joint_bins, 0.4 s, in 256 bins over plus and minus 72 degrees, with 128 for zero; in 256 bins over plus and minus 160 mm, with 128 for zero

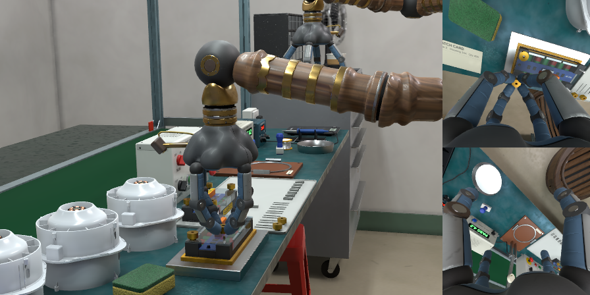R joints 64 89 -84 112 91 -96 -42, 621 -348 276, 0 0 -100, 0 100 0, 195, tips 0 -110 179, 109 0 179, 0 109 179, -109 0 179. L joints 79 62 -76 89 61 -101 154, 608 643 93, 0 0 -100, 88 -48 0, 15, tips 0 17 178, 17 0 178, 0 -18 178, -18 -1 178. Torso joints 291. Base. Camera 272 1627 426, 32 -93 -18, -95 -32 -3

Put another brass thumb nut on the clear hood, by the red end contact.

128 128 128 128 128 128 128 255 128 128 128 128 128 128 128 128 128 128 128 128 128 126 130 128 126 127 144 1 128 128 128 127 127 127 127 128 128 128 128 128 126 128 128 128
